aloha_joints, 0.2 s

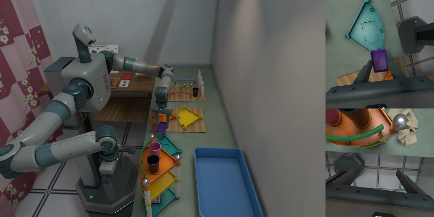R joints 82 96 -71 117 95 -99 22, 384 -580 255, 0 0 -100, 0 -100 0, 128. L joints 74 15 -84 109 76 -98 -4, 497 -19 107, -1 1 -100, -99 11 1, 57. Torso joints 754. Base. Camera 668 -1091 1031, -12 80 -59, 99 14 -2
[1.291, 0.255, -1.462, 1.899, 1.327, -1.703, -0.071, 0.45, 1.427, 1.671, -1.245, 2.037, 1.664, -1.729, 0.377, 1.00, 0.754, 0.000, 0.000, 0.000]

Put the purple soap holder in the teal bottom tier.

[1.287, 0.085, -1.476, 1.718, 1.300, -1.683, -0.054, 0.43, 1.428, 1.671, -1.245, 2.038, 1.665, -1.728, 0.377, 1.00, 0.754, 0.000, 0.000, 0.000]
